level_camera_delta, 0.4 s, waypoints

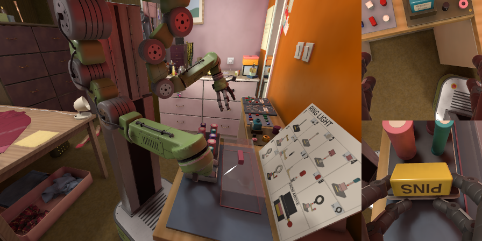R 60 428 464, 16 77 62, 97 0 -25, 67, tips 18 -41 146, 18 42 147, -18 23 145, -18 -22 145. L 262 345 895, 39 91 -17, -46 4 -88, 126, tips 18 74 147, 18 -74 147, -18 -74 147, -18 74 147. Base. Camera 495, -1 45 89, 100 3 0

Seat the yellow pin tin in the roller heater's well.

R500489500496500501487t500502500i500497500m500515501r500485502 L501500500500500500500 B500500500
